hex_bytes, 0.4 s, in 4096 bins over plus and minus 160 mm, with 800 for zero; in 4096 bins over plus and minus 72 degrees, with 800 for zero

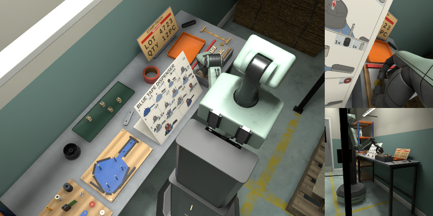R 205 1354 1028, 12 99 3, -25 0 97, 6, tips 22 38 129, 27 73 131, 8 54 76, -14 51 68. Base. Camera 2296, -2 87 50, 100 2 0

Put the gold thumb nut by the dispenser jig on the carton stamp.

80A8198037BB83E576E717FB7C47F57F48407F9800800800800800800800800800
